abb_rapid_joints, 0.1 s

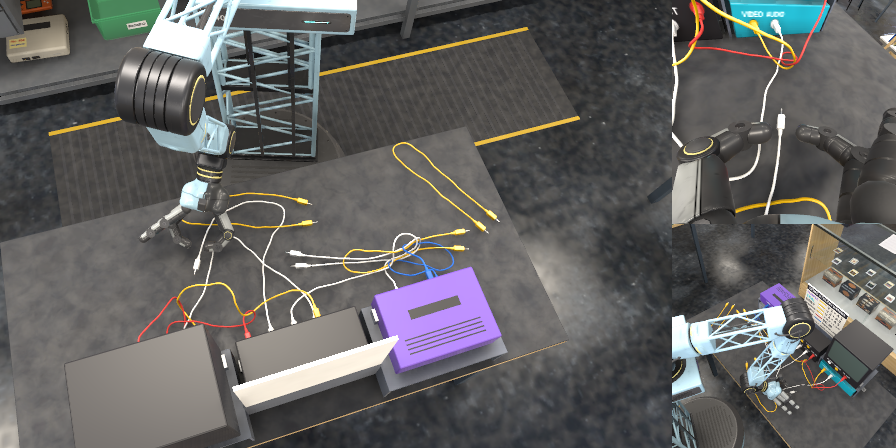R joints 10 75 -4 133 -1 -80 85, 579 -132 51, 76 -18 -63, -12 -98 14, 28, tips 0 -27 158, 30 125 157, 0 25 160, -30 123 158. Torso joints 765. Base. Camera 1095 138 1374, -41 5 -91, 0 100 6
MoveAbsJ [10.0,75.3,-4.0,133.2,-0.8,-80.1,84.6], vmax, fine, tool0;
g_MoveTo 28.2;
Set_thumb [0.0,-26.7,157.7];
Set_index [30.3,124.6,157.0];
Set_middle [0.0,24.8,160.4];
Set_ring [-30.3,123.1,158.5];
Set_torso [765.3];
Set_base [0.0,0.0,0.0];

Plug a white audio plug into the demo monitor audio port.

MoveAbsJ [10.3,76.8,-4.0,131.5,-0.6,-79.8,84.5], vmax, fine, tool0;
g_MoveTo 28.6;
Set_thumb [0.0,-26.6,157.8];
Set_index [30.3,124.8,157.3];
Set_middle [0.0,24.8,160.3];
Set_ring [-30.3,125.1,156.5];
